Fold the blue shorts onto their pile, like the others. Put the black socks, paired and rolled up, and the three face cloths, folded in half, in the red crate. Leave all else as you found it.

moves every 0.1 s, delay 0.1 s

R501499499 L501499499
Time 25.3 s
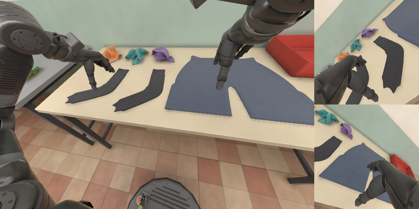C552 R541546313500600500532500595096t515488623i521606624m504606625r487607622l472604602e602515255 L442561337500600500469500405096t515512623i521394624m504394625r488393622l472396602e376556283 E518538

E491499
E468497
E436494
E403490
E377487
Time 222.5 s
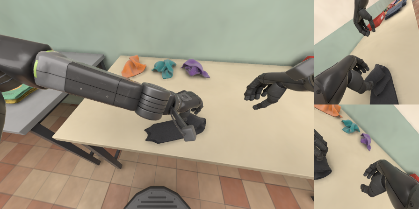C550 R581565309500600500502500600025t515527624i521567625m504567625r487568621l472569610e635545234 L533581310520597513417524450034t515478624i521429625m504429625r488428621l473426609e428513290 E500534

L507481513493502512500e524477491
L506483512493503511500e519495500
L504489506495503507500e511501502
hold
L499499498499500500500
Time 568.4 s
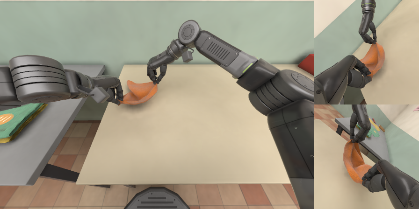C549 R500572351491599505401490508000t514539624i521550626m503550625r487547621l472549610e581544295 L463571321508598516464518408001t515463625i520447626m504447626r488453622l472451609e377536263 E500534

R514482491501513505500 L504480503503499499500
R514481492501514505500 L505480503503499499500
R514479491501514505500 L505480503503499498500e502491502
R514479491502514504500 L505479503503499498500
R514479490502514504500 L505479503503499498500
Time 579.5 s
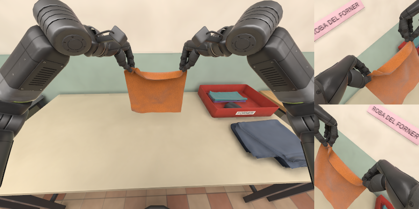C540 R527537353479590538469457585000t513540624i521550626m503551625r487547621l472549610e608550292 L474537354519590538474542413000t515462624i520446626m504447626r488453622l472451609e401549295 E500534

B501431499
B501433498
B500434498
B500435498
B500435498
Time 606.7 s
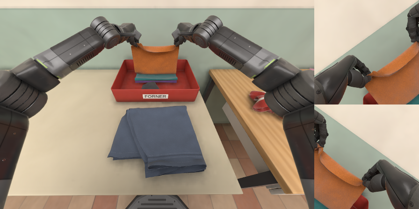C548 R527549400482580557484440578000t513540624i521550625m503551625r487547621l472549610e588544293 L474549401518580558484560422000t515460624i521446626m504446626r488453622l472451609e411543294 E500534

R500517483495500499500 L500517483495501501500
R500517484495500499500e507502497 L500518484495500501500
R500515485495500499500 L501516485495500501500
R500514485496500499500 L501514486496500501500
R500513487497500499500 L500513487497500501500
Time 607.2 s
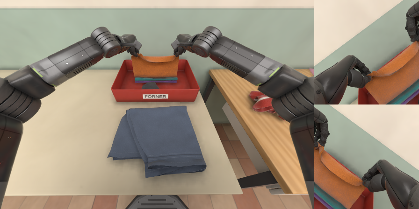C548 R527558392484585550483447583000t513540624i521550625m503551625r487547621l472549610e593546291 L474558393516585551483553417000t515461624i521446626m504446626r488453622l472451609e406546292 E500534

R499513488497500499500 L500513488497500501500
R500511490497500499500 L500511490497500500500
R500509491 L500509491498500500500
R500505494498500500500 L500505493
R500502497 L500502496499501501500
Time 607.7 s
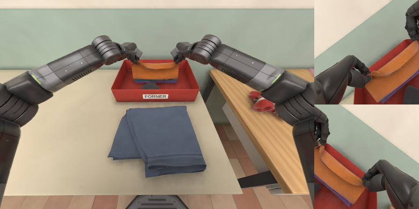C548 R527565387485587547482451585000t513540624i521550625m503551625r487547621l472549610e596548290 L474565388515587547482549415000t515461624i521446626m504446626r488453622l472451609e403549291 E500534

hold
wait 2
L500498499
L500498500
R500498500 L500498501
L500498501
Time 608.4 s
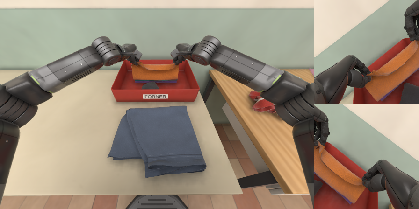C548 R527565387485588546482452586000t513540624i521550625m503551625r487547621l472549610e595548290 L474565388515587546481549415000t515461624i521446626m504446626r488453622l472451609e404549291 E500534

hold
R500499499
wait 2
R500501502 L500502502
R501504506 L500505505499499500500
R501507509 L500508508
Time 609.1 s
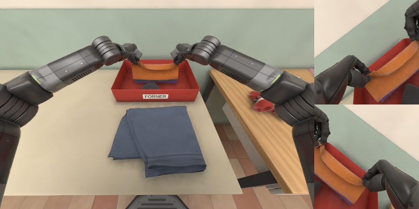C548 R527566389485588546482452586000t513540624i521550625m503551625r487547621l472549610e595549291 L474566389515588546482548414000t515461624i521446626m504446626r488453622l472451609e405549292 E500534

R501508510500500499500 L500508510499500500500
R500508512 L499509511e508501504
R500509513 L499508512
R500509515500500500500 L499509514
R500510516 L500510516
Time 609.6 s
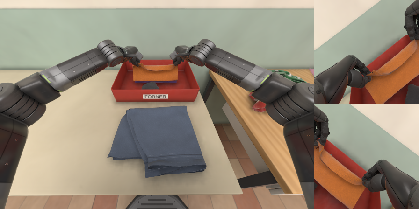C548 R527571395486588545482452586000t513540624i521550626m503551625r487547621l472549610e590551293 L473571395515588545482547414000t515461624i521446626m504446626r488453622l472451609e409550294 E500534

R500511516 L500511516
R500512514 L500512514
R501513512 L500513512
R500513511e487504505 L500513511
R500515510 L500515509
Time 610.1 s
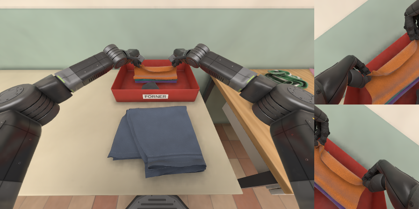C548 R527578403485588545482453586000t513540624i521550626m503551625r487547621l472549610e584553295 L474577403515588545482547414000t515461624i521446626m504446626r488453622l472451609e415553296 E500534

R500514509 L499515508
R500514507 L500513507
R500511506 L500511507
R500509505 L500510506
R501507504 L500507504
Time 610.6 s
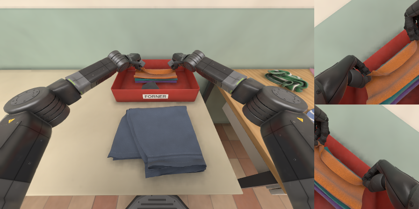C548 R527585408485588545482453586000t513540624i521550626m503551625r487547621l472549610e579556297 L474585408515588545482547414000t515461624i521446626m504446626r488453622l472451609e420557298 E500534

R500504502 L500503501
hold
L500499498
hold
hold
hold
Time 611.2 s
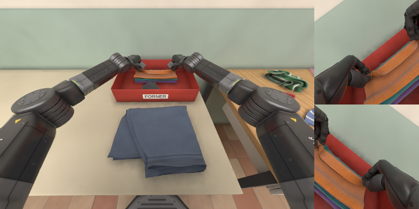C548 R527587409485588545482452586000t513540624i521550626m503551625r487547621l472549610e578557297 L473587409515588545482547414000t515461624i521446626m504446626r488453622l472451609e421558298 E500534

hold
L500499498
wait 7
R500494495 L500493496
R500488492499500500500 L500487492499500500500
R500482488 L500482489e493489498
R500481485 L500480487
R501479483 L500480484
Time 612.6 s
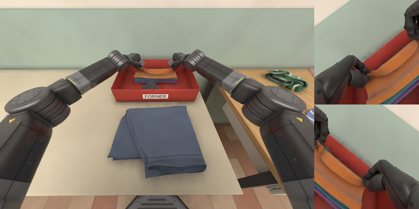C548 R527581405485588545482453586000t513540624i521550626m503551625r487547621l472549610e582555296 L474581405515588545482547414000t515461624i521446626m504446626r488453622l472451609e417554297 E500534

R500478482 L500479482
R500479480e513489495 L500479480
R500481479 L500480479
R500483479 L500483479
R500488480501500500500 L500487479501500500500
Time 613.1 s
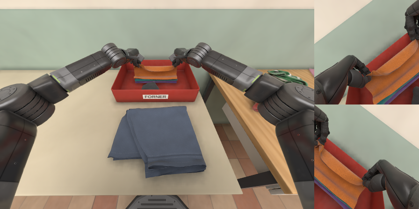C548 R527572397485588545482453586000t513540624i521550626m503551625r487547621l472549610e590551293 L473573397515588545482547414000t515461624i521446626m504446626r488453622l472451609e409551294 E500534

R500490482 L500490482
R500492485 L500493485
R500497494 L501498494
R500503503 L500503503
R500508509499500500500 L500508509
